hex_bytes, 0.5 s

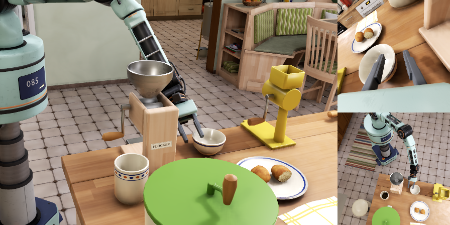R 114 562 986, 37 44 -82, -93 24 -29, 40. Camera 609, 3 44 90, 100 -6 0

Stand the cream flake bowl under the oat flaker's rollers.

7FC7FD9147F08007FCFFF
